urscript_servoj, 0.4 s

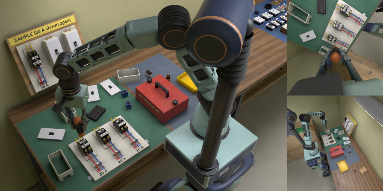R joints -68 24 -18 98 8 59 95, 319 394 1024, 0 0 -100, -73 -68 0, 32. Torso joints 365. Base. Camera -399 664 1920, 55 -44 -71, -62 -79 1
servoj([-1.1818, 0.4170, -0.3077, 1.7171, 0.1389, 1.0304, 1.6510])
rq_move(196)
set_torso([0.365])
set_base([0.000, 0.000, 0.0000])

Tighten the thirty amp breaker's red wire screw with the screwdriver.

servoj([-1.0229, 0.3938, -0.1083, 1.7311, 0.0489, 1.0271, 0.7747])
rq_move(255)
